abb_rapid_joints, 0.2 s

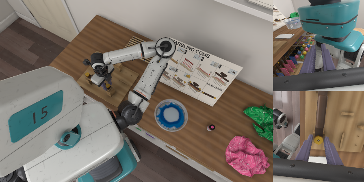R joints 127 60 -117 135 -73 82 45, 312 -228 123, 0 0 -100, 42 -91 0, 35. L joints 78 57 -106 105 -25 79 69, 234 115 94, -70 -67 -25, -69 72 1, 17. Torso joints 298. Base. Camera -125 -171 993, 34 -20 -92, -51 -86 0
T_ROB_R: MoveAbsJ [127.2,60.0,-116.9,135.3,-73.1,81.9,44.8], vmax, fine, tool0;
T_ROB_R: g_MoveTo 34.5;
T_ROB_L: MoveAbsJ [78.4,57.2,-105.8,105.3,-25.2,79.5,69.4], vmax, fine, tool0;
T_ROB_L: g_MoveTo 17.5;
Set_torso [297.8];
Set_base [0.0,0.0,0.0];

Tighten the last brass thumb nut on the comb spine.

T_ROB_R: MoveAbsJ [125.0,60.8,-114.5,135.4,-73.6,83.0,17.9], vmax, fine, tool0;
